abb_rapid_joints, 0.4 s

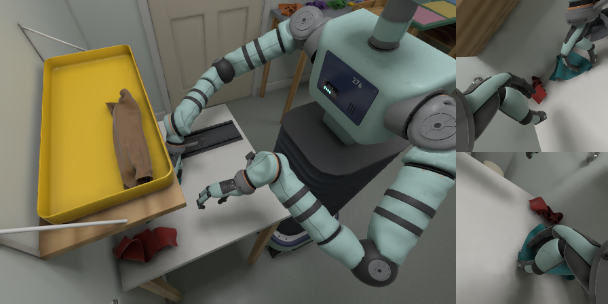R joints 59 33 -50 73 79 -61 9, 598 -79 20, 0 0 -100, 66 75 0, 31, tips 13 18 104, 18 61 105, 3 61 105. L joints 50 38 -51 116 37 -94 93, 531 78 108, 31 -4 -95, -94 13 -31, 40, tips 12 -13 104, 18 -65 105, 3 -65 105. Torso joints 227. Base. Camera 614 335 709, -26 -53 -80, -91 41 3
T_ROB_R: MoveAbsJ [58.9,33.1,-49.6,73.5,79.1,-61.2,9.3], vmax, fine, tool0;
T_ROB_R: g_MoveTo 30.8;
T_ROB_R: Set_thumb [12.8,17.9,104.3];
T_ROB_R: Set_index [17.8,61.2,105.1];
T_ROB_R: Set_middle [3.1,61.4,105.4];
T_ROB_L: MoveAbsJ [50.1,38.4,-51.2,116.1,36.8,-94.3,93.1], vmax, fine, tool0;
T_ROB_L: g_MoveTo 39.6;
T_ROB_L: Set_thumb [12.1,-13.1,104.1];
T_ROB_L: Set_index [17.7,-65.2,105.2];
T_ROB_L: Set_middle [3.1,-65.4,104.9];
Set_torso [227.5];
Set_base [0.0,0.0,0.0];

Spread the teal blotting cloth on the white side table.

T_ROB_R: MoveAbsJ [58.5,32.7,-49.7,72.8,78.7,-60.5,8.6], vmax, fine, tool0;
T_ROB_R: g_MoveTo 31.0;
T_ROB_R: Set_thumb [12.9,17.7,104.3];
T_ROB_R: Set_middle [3.1,61.6,105.5];
T_ROB_L: g_MoveTo 39.3;
T_ROB_L: Set_thumb [12.2,-12.9,104.1];
T_ROB_L: Set_index [17.7,-65.3,105.1];
